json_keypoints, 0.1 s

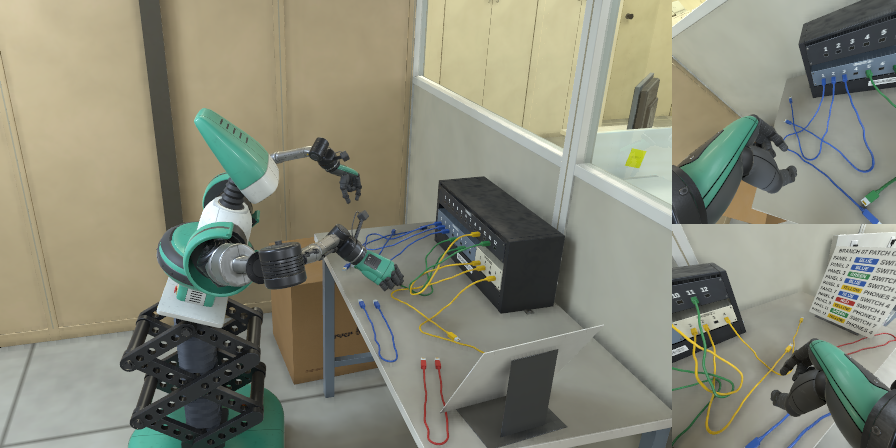R 563 -128 900, 42 44 -80, 73 -69 0, 15, tips 15 26 125, 15 68 126, 6 44 74, -10 40 66, -21 39 59. L 490 345 962, 14 -17 -98, -76 -65 0, 14, tips 15 -27 124, 15 -68 126, 6 -43 74, -10 -40 66, -21 -39 59. Base. Camera 294 -1678 1776, 6 91 -41, 100 -7 0
{"right": {"points": [512.9, -180.8, 995.7, 550.2, -116.1, 900.2, 575.3, -139.9, 900.2], "thumb": [15.3, 26.2, 124.5], "index": [15.3, 67.5, 125.8], "middle": [5.9, 44.0, 74.5], "ring": [-9.7, 39.9, 65.5], "little": [-21.5, 39.3, 59.2]}, "left": {"points": [473.2, 365.4, 1079.4, 477.2, 334.0, 962.5, 503.0, 355.8, 962.4], "thumb": [15.1, -26.6, 124.0], "index": [15.1, -67.6, 125.6], "middle": [6.5, -43.1, 74.3], "ring": [-10.1, -39.9, 65.8], "little": [-21.5, -38.5, 59.4]}, "base": [0.0, 0.0, 0.000]}

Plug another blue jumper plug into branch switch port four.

{"right": {"points": [519.1, -186.0, 975.5, 539.3, -112.7, 881.1, 569.8, -128.9, 881.4], "thumb": [15.4, 26.2, 124.5], "index": [15.1, 67.7, 125.8], "middle": [5.7, 43.9, 74.5], "ring": [-9.9, 40.8, 65.1], "little": [-20.9, 39.7, 58.4]}, "left": {"points": [473.3, 365.4, 1079.3, 477.3, 334.1, 962.3, 503.1, 356.0, 962.2], "thumb": [15.2, -26.4, 124.1], "index": [15.0, -67.9, 125.5], "middle": [6.4, -43.2, 74.5], "ring": [-10.1, -39.9, 65.5], "little": [-21.2, -38.5, 59.4]}}
